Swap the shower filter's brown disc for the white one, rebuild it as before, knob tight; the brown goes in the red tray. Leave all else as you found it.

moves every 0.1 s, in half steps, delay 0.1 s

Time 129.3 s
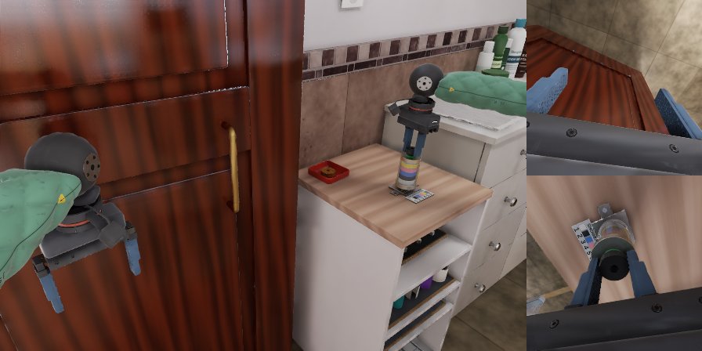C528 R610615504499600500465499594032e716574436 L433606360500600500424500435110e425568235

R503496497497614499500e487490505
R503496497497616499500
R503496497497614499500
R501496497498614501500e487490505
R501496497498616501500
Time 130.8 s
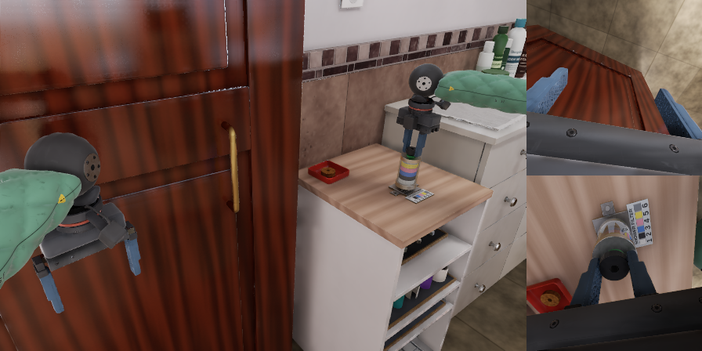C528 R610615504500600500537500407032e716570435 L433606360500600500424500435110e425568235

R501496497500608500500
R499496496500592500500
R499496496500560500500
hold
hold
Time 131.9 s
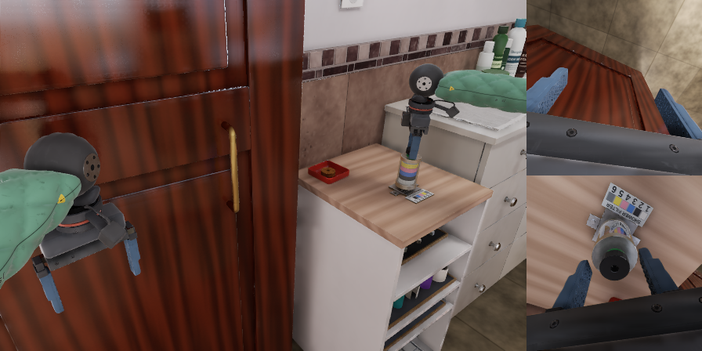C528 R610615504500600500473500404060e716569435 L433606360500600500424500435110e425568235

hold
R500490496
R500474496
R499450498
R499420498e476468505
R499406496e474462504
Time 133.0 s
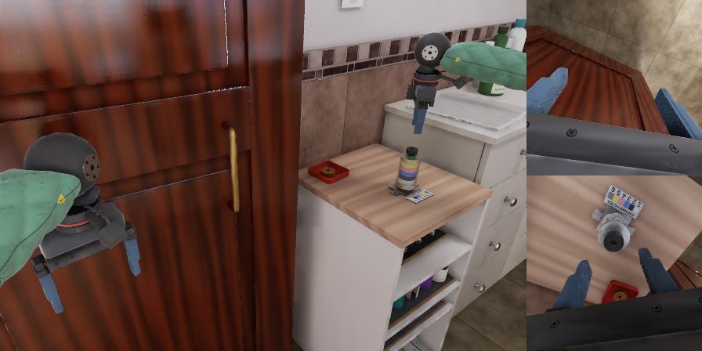C528 R610595504500600500472500404060e714562434 L433606360500600500424500435110e425568235

hold
hold
hold
R499496496
hold
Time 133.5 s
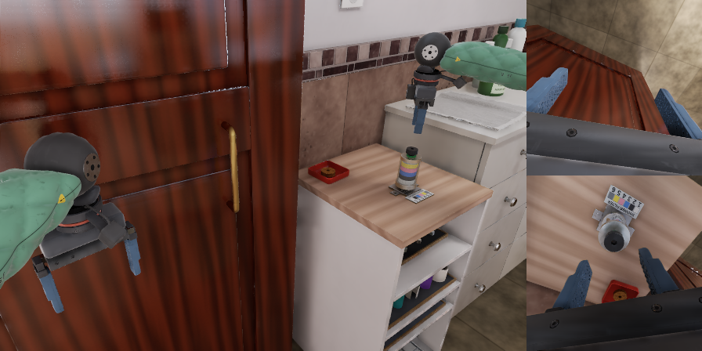C528 R610595504500600500472500404060e714562434 L433606360500600500424500435110e425568235

hold
hold
hold
hold
hold
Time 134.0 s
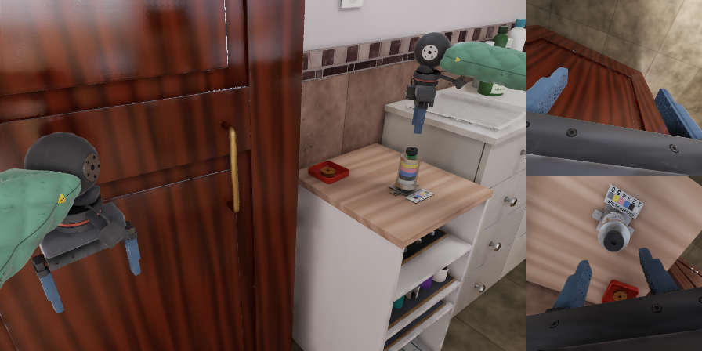C528 R610595504500600500472500404060e714562434 L433606360500600500424500435110e425568235

done
